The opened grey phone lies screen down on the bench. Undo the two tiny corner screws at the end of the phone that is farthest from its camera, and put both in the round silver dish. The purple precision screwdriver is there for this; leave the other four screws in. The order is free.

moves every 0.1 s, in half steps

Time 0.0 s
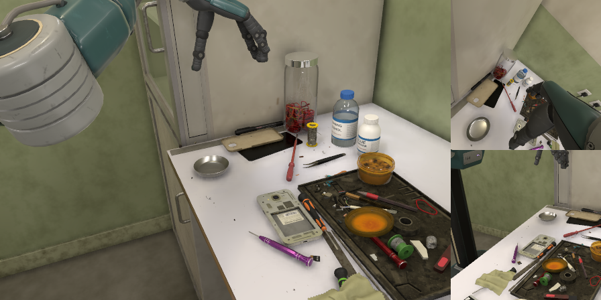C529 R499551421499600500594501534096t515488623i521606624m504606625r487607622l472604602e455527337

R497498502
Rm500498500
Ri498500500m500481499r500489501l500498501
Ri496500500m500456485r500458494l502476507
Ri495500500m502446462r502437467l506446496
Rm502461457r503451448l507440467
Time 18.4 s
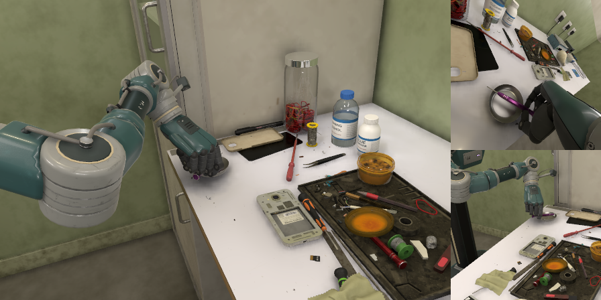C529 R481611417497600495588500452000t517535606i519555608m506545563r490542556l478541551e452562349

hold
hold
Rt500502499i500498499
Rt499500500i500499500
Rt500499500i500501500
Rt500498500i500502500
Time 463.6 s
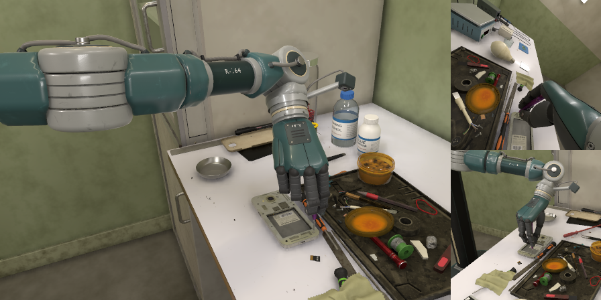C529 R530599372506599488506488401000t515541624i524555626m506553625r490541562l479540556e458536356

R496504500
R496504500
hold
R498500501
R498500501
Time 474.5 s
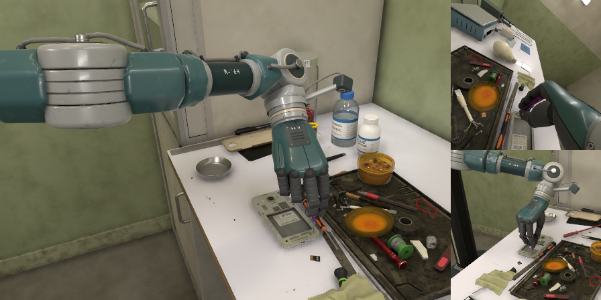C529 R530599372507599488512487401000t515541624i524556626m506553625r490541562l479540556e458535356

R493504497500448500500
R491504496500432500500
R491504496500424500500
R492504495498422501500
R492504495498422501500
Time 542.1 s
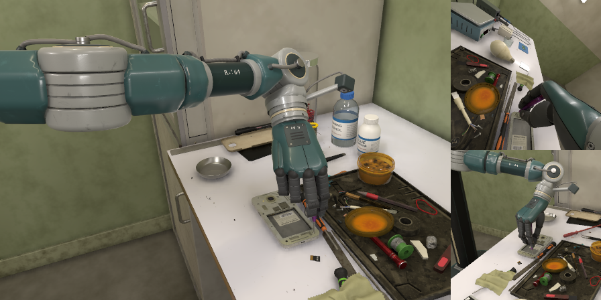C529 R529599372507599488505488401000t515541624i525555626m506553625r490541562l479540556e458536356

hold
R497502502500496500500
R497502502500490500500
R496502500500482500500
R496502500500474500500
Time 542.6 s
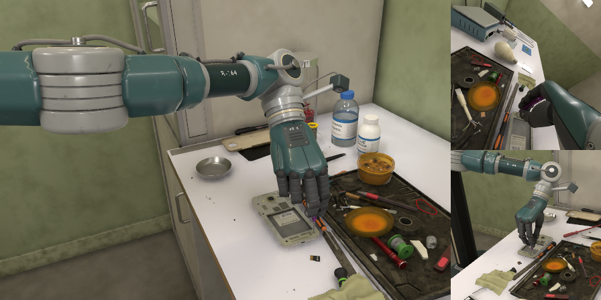C529 R529599372508599489514488402000t515541624i525555626m506553625r490541562l479540556e458535354

R494504499498454501500
R493504497498436501500
R491504496500424500500e483478409
R491504496500422500500
R492504495498422501500
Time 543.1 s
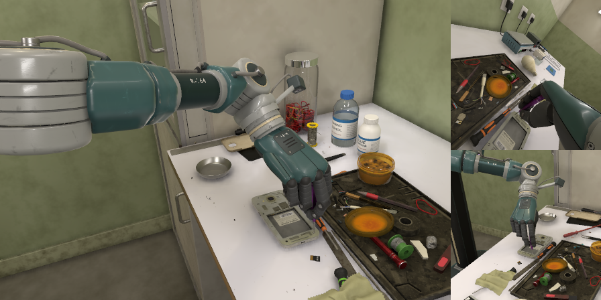C529 R528599371513599494564487425000t515541624i525555626m506553625r490541562l479540556e454531335

R492504495498422501500
R492504495498422501500e464496421
R494504494500422500500e459492424
R496504493500422500500e462496432
R496506493498422501500
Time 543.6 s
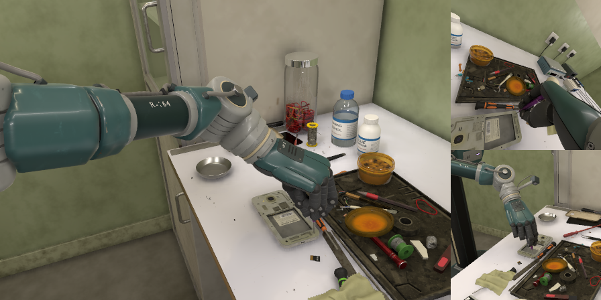C529 R528599370513599503597487481000t515542624i525555626m506553625r490541562l479540556e445529315

R497506495498422501500
R497506495498424501500
R497506495500434500500
R500506496500444500500
R498506497500450500500
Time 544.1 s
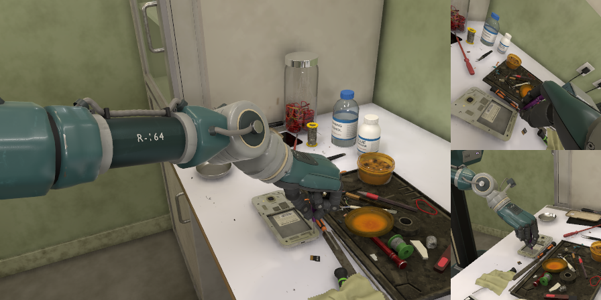C529 R528599370510599509592487536000t515542624i525555626m506554625r490541562l479540556e440528307

R500506496498452501500
R501506497498452501500
R499506498498452501500
R499506498498446501500e507554512
R499506498498438501500
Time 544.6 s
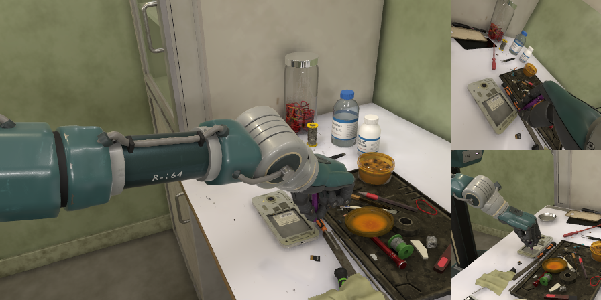C529 R529599369505599512569488572000t515542624i525555626m506553625r490541562l479540556e440533308

R500506500500428500500
R502506499500424500500
R501506502500428500500
R499506503498442501500
R497506502498460501500
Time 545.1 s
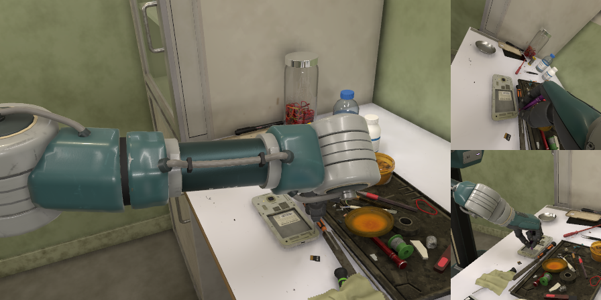C529 R530599369498599513521488597000t515542624i525555626m506553625r490541562l479540556e449542324

R494506501498480501500
R494506501
hold
hold
hold
R495500503
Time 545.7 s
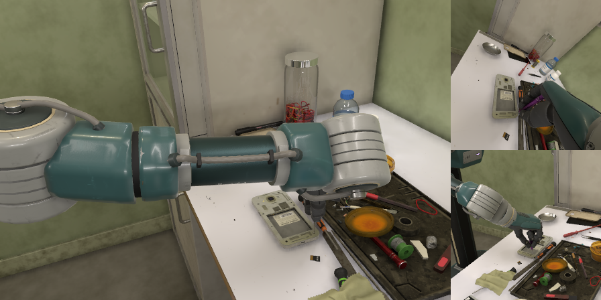C529 R530599369497599513516488598000t514542624i525555626m506553625r490541562l479540556e451542328

R495494503
R495486503
R496480500
hold
R497492502
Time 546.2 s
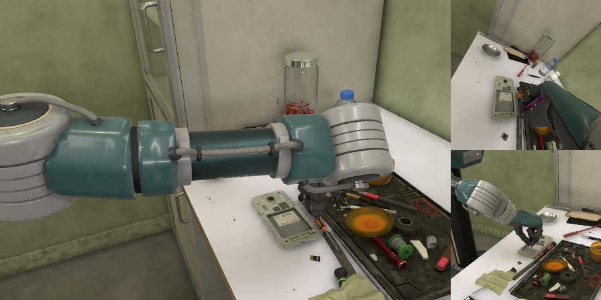C529 R530597369497599512515488598000t514542624i525555626m506553625r490541562l479540556e451541328

hold
hold
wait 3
R495496503
hold
hold
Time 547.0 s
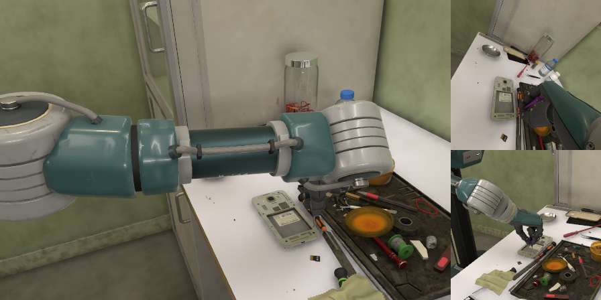C529 R530596369497599512515488598000t514542624i525555626m506553625r490541562l479540556e451541328

R496498500
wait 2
R496490500
R495484503
R485480514502504499500
R473486531500510500500
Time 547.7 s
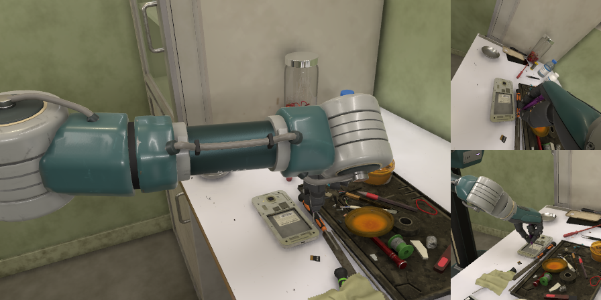C529 R529594370497599513516488598000t514542624i525555626m506553625r490541562l479540556e450540326

R457488548500518500500e471488443
R446490565500524500500e468484442
R440492571500526500500e471480450
R440496573500526500500
R440498573502526499500
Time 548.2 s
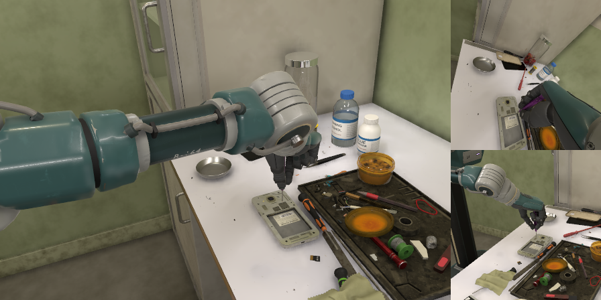C529 R517592385499599512535489593000t514542624i525555626m506553625r490541562l479540556e443536312

R440498573502526499500
R439500572500526500500
R440498573500526500500
R440500573500526500500
R440500573501526502500
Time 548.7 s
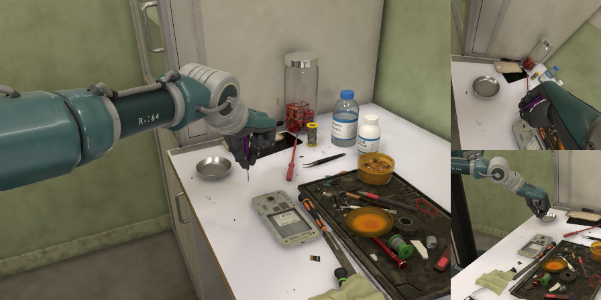C529 R502592403503599512554488583000t514542624i525555626m506553625r490541562l479540556e442531311

R440504573501526502500e518488524
R441508572500528500500e522498531
R440510573500528500500
R443512571502526499500
R453508558502522499500
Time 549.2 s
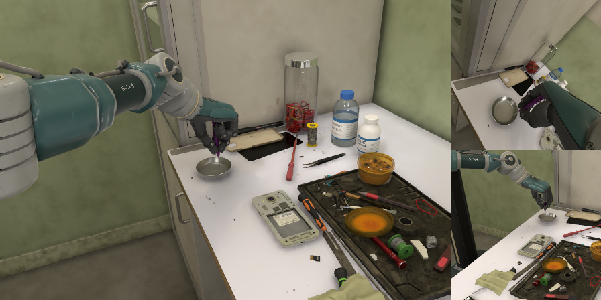C529 R488594421505599512572488569000t514542624i525555626m506553625r490541562l479540556e448532320

R466506543502516499500
R482502523500510500500
R491500508500504500500e505498511
R498498501
hold
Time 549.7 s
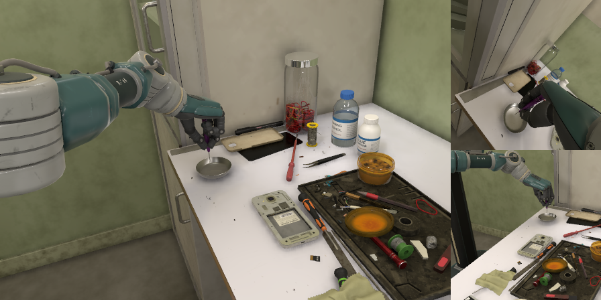C529 R483595426507599512577488563000t514542624i525555626m506553625r490541562l479540556e450533324

hold
hold
hold
R498502501
hold
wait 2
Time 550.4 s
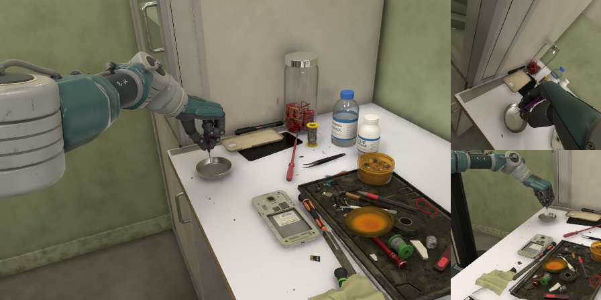C529 R484596426506599512577488563000t514542624i525555626m506553625r490541562l479540556e450534325

R502508499
R505514497
R503512498
R502504499
R509500487
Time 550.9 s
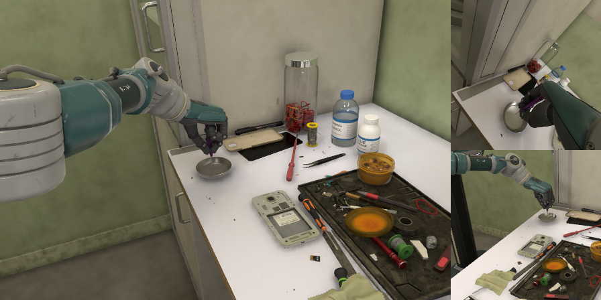C529 R485598426506599512577488563000t514542624i525555626m506553625r490541562l479540556e450535324

R521498473
R532498456
R536498449
R533498451e484486470
R526496462e488488481
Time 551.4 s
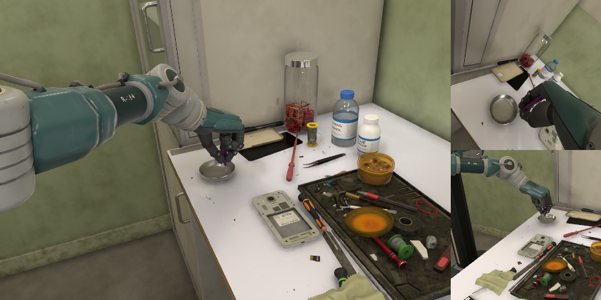C529 R493598415506599512577488563000t514542624i525555626m506553625r490541562l479540556e447533317

R514498482
R504500495
hold
hold
hold
